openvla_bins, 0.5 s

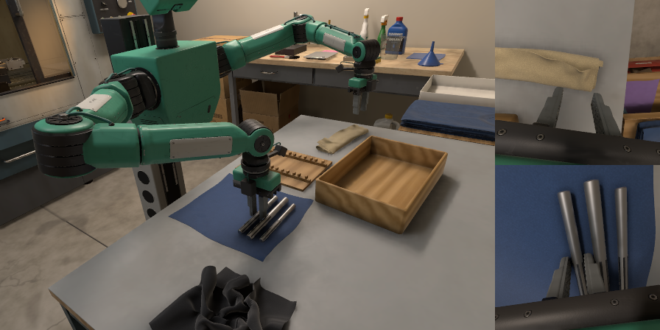R 27 122 823, 6 88 47, 82 23 -53, 19. L 420 -208 1199, 6 88 47, 75 -35 55, 40. Base. Camera 514, -6 -88 -48

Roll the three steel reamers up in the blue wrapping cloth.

128 115 121 128 128 128 45 101 144 96 128 123 126 93 128 128 128
